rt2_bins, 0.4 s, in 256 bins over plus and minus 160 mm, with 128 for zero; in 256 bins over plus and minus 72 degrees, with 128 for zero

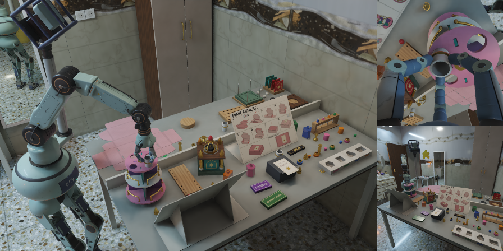R 537 78 262, 1 -1 -100, -91 41 -1, 30, tips 0 -22 146, 21 11 146, -19 11 146. Base. Camera 1193 -986 1271, -32 77 -56, 93 36 -4

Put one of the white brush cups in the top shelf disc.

0 128 128 120 128 128 128 227 128 128 128 128 129 128 127 128 128 128 128 128
